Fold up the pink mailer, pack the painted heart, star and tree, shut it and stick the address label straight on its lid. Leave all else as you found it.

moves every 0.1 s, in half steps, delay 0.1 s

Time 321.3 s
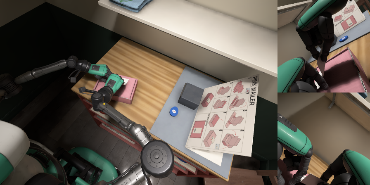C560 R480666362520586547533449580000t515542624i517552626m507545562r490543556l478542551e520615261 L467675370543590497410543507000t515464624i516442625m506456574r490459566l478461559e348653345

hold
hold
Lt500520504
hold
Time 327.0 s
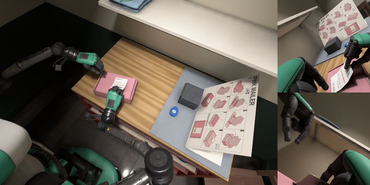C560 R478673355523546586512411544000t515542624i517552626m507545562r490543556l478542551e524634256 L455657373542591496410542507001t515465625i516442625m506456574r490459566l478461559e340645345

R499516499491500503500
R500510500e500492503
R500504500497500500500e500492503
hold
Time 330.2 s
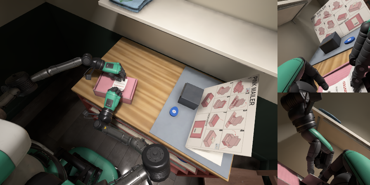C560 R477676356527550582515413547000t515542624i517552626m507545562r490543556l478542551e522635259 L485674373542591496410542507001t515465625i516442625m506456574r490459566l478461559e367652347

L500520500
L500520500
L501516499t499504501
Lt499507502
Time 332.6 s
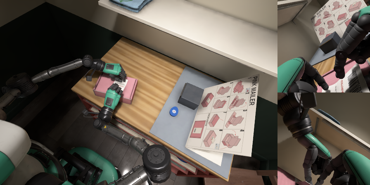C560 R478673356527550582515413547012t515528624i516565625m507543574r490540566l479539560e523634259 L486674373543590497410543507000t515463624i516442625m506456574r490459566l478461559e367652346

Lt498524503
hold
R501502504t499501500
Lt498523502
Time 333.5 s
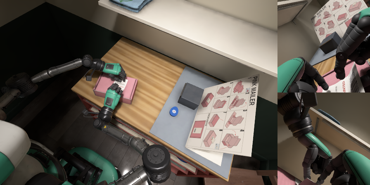C560 R477673356527550582515413547009t515530624i516565625m507544574r490540566l479539560e522634259 L485674373543590497410543507002t515466624i516442625m506456574r490459566l478461559e367652346

Rt500499500
R501500501 Lt499519502
Lt499518502
hold
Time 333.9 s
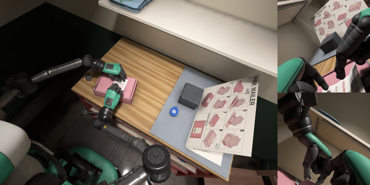C560 R478673356527550582515413547010t515529624i516565625m507544574r490540566l479539560e523634259 L485674373543590497410543507002t515466624i516442625m506456574r490459566l478461559e367652347

hold
R500502500 Lt499517503
hold
Lt499516503
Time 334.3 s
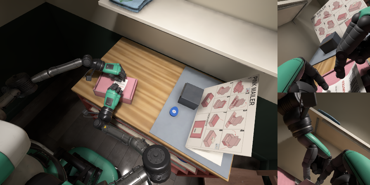C560 R477673356527550582515413547010t515529624i516565625m507544574r490540566l479539560e523634259 L485674373543590497410543507002t515466624i516442625m506456574r490459566l478461559e367652347

hold
hold
R500500500 Lt499516503
hold
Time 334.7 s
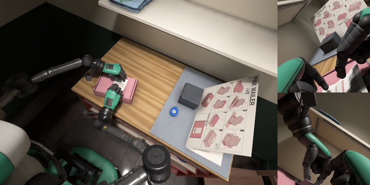C560 R477673356527550582515413547010t515529624i516565625m507544574r490540566l479539560e523634259 L485674373543590497410543507001t515465624i516442625m506456574r490459566l478461559e367652347

hold
hold
Lt500516502
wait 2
R499500490 Lt499515502
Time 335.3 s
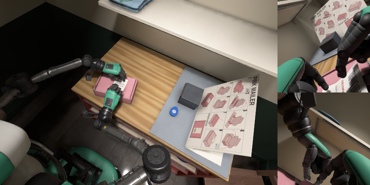C560 R477673356527550582515413547010t515529624i516565625m507544574r490540566l479539560e523634259 L485674373543590497410543507001t515465624i516442625m506456574r490459566l478461559e367652347

R496498476e505496490
R500488467500498500500e511488479
R507474466500496500500e519476465
R528462465500490500500
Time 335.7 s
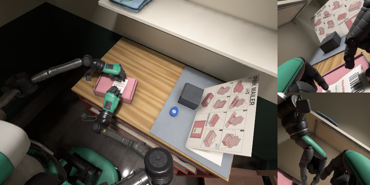C560 R477670349526549583515413547010t515529624i516565625m507544574r490540566l479539560e525631254 L485674373543590497410543507001t515465624i516442625m506456574r490459566l478461559e367652346

R548452466500484500500 L500518500
R565446467500480500500 L500498500t499515503
R575448468500478500500 L500480497
R579446470500476500500 L493482484t499512502
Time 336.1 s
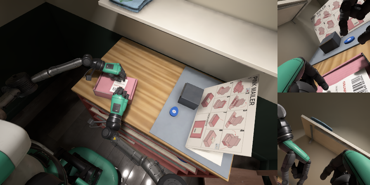C560 R489659342515550585508413549010t515529624i516565625m507544574r490540566l479539560e532626229 L485673373542591496410542507010t515474626i516442625m506456574r490459566l478461559e367651347

R572450471500476500500 L490496471t500501500
R543470479 L489518477t501490498
R516490491500494500500 L496530490t501488498e492508497
R501500501 L500526500t501490498
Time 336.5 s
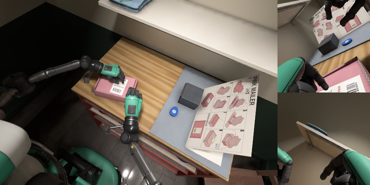C560 R499652338505550587503413550010t515529624i516565625m507544574r490540566l479539560e531626211 L483674368542590497410543507004t515468625i516442625m506456574r490459566l478461559e363652347

L500516503t501495499
L501494501t500499500
L503476497
L498478483t499502501
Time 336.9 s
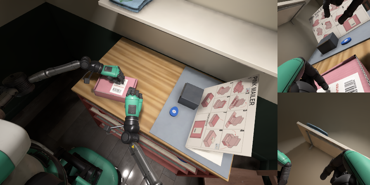C560 R499652338505550587503413550010t515529624i516565625m507544574r490540566l479539560e531626211 L484673368542591496410542507000t515463624i516442625m506456574r490459566l478461559e363651347

L490496469
L491518476t500502501
L496530490t500501500
L500524500
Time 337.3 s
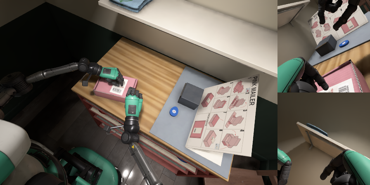C560 R499652338505550587503413550010t515529624i516565625m507544574r490540566l479539560e531626211 L482675364542591496410543507000t515463624i516442625m506456574r490459566l478461559e361652347

L501510501
L503490500
L503474497t499505502
L498476483
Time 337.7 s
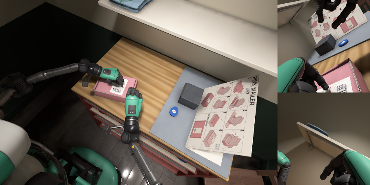C560 R499652338505550587503413550010t515529624i516565625m507544574r490540566l479539560e531626211 L482673364542591496410542507000t515465624i516442625m506456574r490459566l478461559e361652347

L490496469t500501500e480492502
L491518476
L497528491
L501524499t500499500
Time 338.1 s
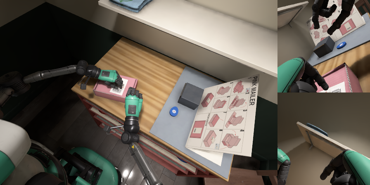C560 R499652338505550587503413550010t515529624i516565625m507544574r490540566l479539560e531626211 L481675359542591497410542507000t515464624i516442625m506456574r490459566l478461559e358652347

L500508500
L500490500t500503501
L500474497t500505501
L498476483t500503501
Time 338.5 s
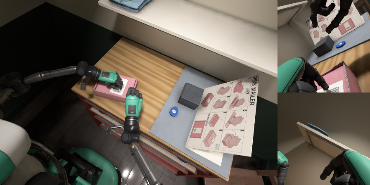C560 R499652338505550587503413550010t515529624i516565625m507544574r490540566l479539560e531626211 L481673359542591496410542507000t515465624i516442625m506456574r490459566l478461559e358651347

L492496469t500501500
L492518474
L496530490t500499500
L499522499
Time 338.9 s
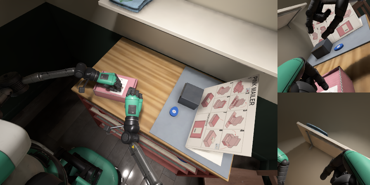C560 R499652338505550587503413550010t515529624i516565625m507544574r490540566l479539560e531626211 L480675355542591496410542507000t515464624i516442625m506456574r490459566l478461559e356652346

L500508500
L503488500t500503501
L504468504t500504501
L509464530
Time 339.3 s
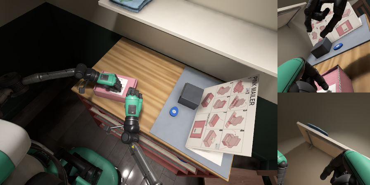C560 R499652338505550587503413550010t515529624i516565625m507544574r490540566l479539560e531626211 L480673355542591496410542507000t515464624i516442625m506456574r490459566l478461559e356651347

L515478557t500501500e527486505
L519494573
L520502577
L519510573
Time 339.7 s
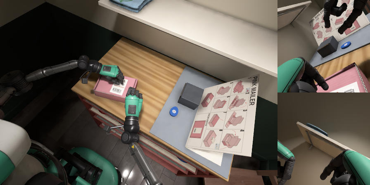C560 R499652338505550587503413550010t515529624i516565625m507544574r490540566l479539560e531626211 L484670369542591496410542507001t515465624i516442625m506456574r490459566l478461559e364650347

L515516563
L509526538
L502532511
L500522500
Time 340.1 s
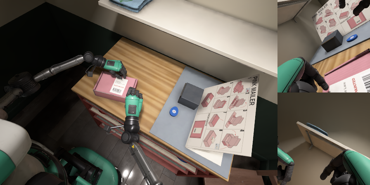C560 R499652338505550587503413550010t515529624i516565625m507544574r490540566l479539560e531626211 L486674378542590496410543507000t515463624i516442625m506456574r490459566l478461559e370652346

L499512499
L503490500
L499466499t500506502
L473450492t500504501e466476510
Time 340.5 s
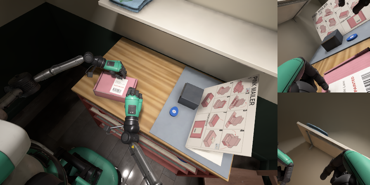C560 R499653338505550587503413550010t515529624i516565625m507544574r490540566l479539560e531626211 L486672378542591496410542507001t515465624i516442625m506456574r490459566l478461559e370651347

L444450484t500501500
L430454481t500499500
L428460482
L425470485t500499500
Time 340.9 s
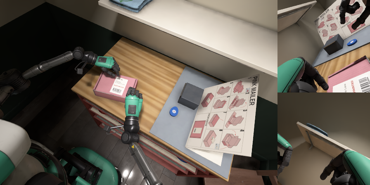C560 R499652338505550587503413550010t515529624i516565625m507544574r490540566l479539560e531626211 L473662374542591497410543507001t515465625i516442625m506456574r490459566l478461559e356647348

L430476487
L454484492
hold
hold
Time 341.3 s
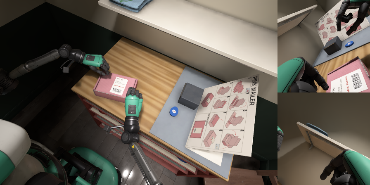C560 R499652338505550587503413550010t515529624i516565625m507544574r490540566l479539560e531626211 L463659373542591497410542507001t515465625i516442625m506456574r490459566l478461559e346646347

hold
hold
hold
R497498497
hold
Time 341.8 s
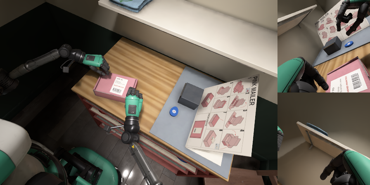C560 R499652338505550587503413550010t515529624i516565625m507544574r490540566l479539560e531626211 L463659373542591496410542507001t515465625i516442625m506456574r490459566l478461559e347646347

hold
hold
R500498500 L524506502501504513500t500505500i499494500
L551512504504508524500t500511500i499489500
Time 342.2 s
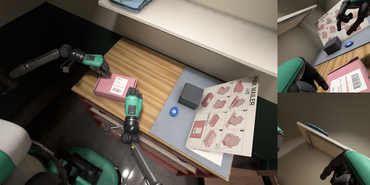C560 R498652338505550587503413550010t515529624i516565625m507544574r490540566l479539560e531626210 L464660373539592496408539508002t515466625i516441625m506456574r490459566l478461559e350646347

L565514505505508531500t500514500i499486500
L566514506505508531500
L562514508506508530500i500494500
L556516507506508530500
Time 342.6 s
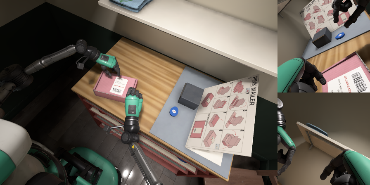C560 R499652338505550587503413550010t515529624i516565625m507544574r490540566l479539560e531626210 L478663374517598497403517516022t515479625i515427625m506456574r490459566l478461559e372639349

L541520508506506524500
L527524511505502517500
L514526515504500513500
L507526513503500509500
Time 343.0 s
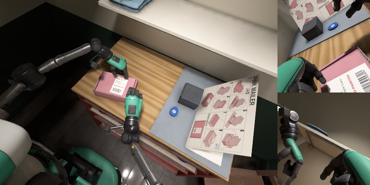C560 R499652338505550587503413550010t515529624i516565625m507544574r490540566l479539560e531626210 L484669376502600499402502519023t515480625i515426625m506456574r490459566l478461559e387635346

L503516509501500504500
hold
hold
hold
L500510500e496498501
